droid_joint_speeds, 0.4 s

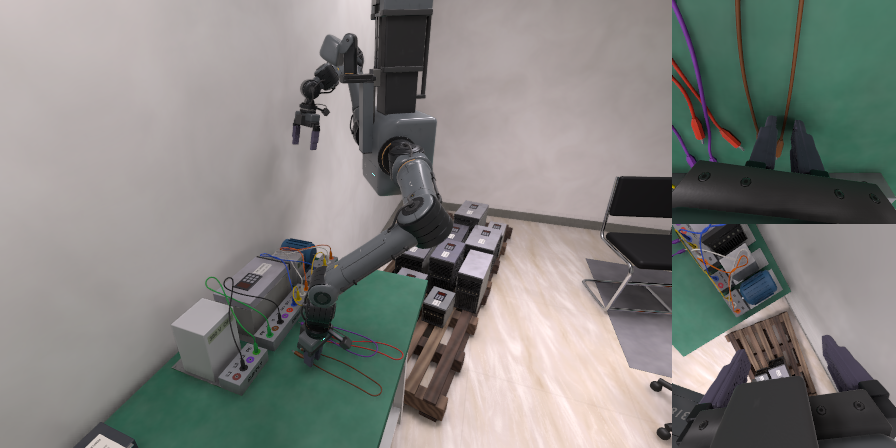R joints -1 141 46 138 -53 48 146, 313 -185 483, 18 5 -98, 61 -79 7, 94. L joints 83 81 -120 98 -42 0 58, 380 486 25, 14 -15 -98, 73 68 0, 21. Torso joints 513. Base. Camera 417 1217 817, -14 -88 -45, -99 17 -2

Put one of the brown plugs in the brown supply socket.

[0.00, 0.00, 0.00, 0.00, 0.00, 0.00, 0.00, 0.00, -0.05, -0.03, -0.01, -0.01, 0.06, -0.01, 0.01, 0.64, 0.000, 0.000, 0.000, 0.000]
